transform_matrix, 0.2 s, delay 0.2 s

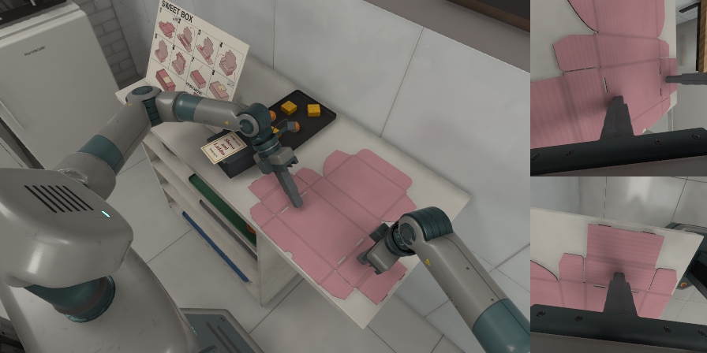R 536 -191 18, 1 26 -97, -100 0 -1, 0. L 538 37 19, 0 -65 -76, -1 -76 65, 0. Camera 128 -267 819, 41 43 -80, 72 -69 0
right matrix: -0.002 -1.000 0.008 0.536 -0.966 0.004 0.257 -0.191 -0.257 -0.007 -0.966 0.018; gripper: 0.000
left matrix: 1.000 -0.005 0.005 0.538 -0.001 -0.761 -0.648 0.037 0.007 0.648 -0.761 0.019; gripper: 0.000

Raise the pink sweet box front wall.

right matrix: -0.006 -1.000 0.001 0.516 -0.967 0.006 0.256 -0.235 -0.256 0.000 -0.967 0.014
left matrix: 1.000 -0.002 -0.003 0.517 -0.003 -0.765 -0.643 -0.010 -0.001 0.643 -0.765 0.012
